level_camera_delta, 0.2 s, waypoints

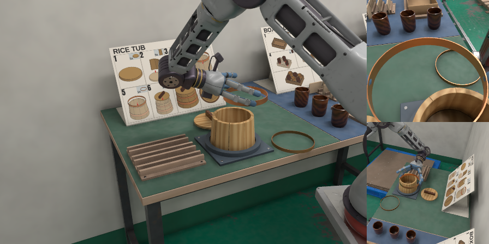R 178 391 1024, 91 35 22, 23 -1 -97, 126, tips 19 -92 136, 18 93 137, -18 75 144, -18 -77 143. Camera 562, -2 44 90, 100 5 0

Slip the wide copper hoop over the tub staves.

R455519446500501499500t500500500i500500500m500488504r500511504
